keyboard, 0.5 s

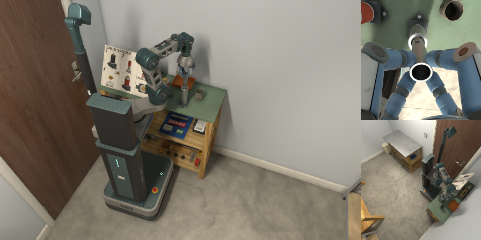R 67 1180 1411, 4 100 3, 55 0 -84, 24, tips 0 -22 155, 21 0 156, 0 22 156, -22 0 156. Base. Camera 1449, 2 76 65, 100 -3 0

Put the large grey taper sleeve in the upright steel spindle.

> a2 f65 e16 x15
